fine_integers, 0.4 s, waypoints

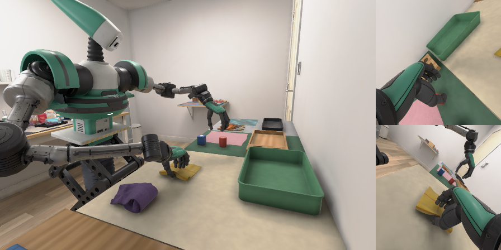R 416 -34 25, 0 34 -94, -2 94 34, 34, tips 15 22 124, 21 71 125, 4 71 125, -13 71 121, -27 74 109. L 500 279 119, 4 -2 -100, -96 27 -4, 47, tips 15 -16 124, 21 -78 125, 4 -77 125, -13 -78 121, -28 -80 109. Base. Camera 736 -624 352, -39 89 -22, 92 39 -4
41627,-3403,2493,-340,30915,5437,3365,1537,2239,12425,2112,7090,12500,397,7117,12521,-1266,7116,12121,-2745,7377,10878,50018,27878,11920,-18917,24903,-640,4690,1477,-1564,12395,2067,-7769,12548,376,-7740,12530,-1253,-7785,12127,-2785,-7974,10906,0,0,0

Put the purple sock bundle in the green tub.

41605,-3758,3683,-339,30916,5439,5710,1533,1030,12428,2112,8290,12500,397,8345,12523,-1266,8317,12121,-2745,8381,10877,49578,26396,11961,-17536,25928,-649,3798,1481,-2014,12395,2067,-7535,12548,376,-7626,12530,-1254,-7585,12128,-2785,-7774,10906,14,8,2
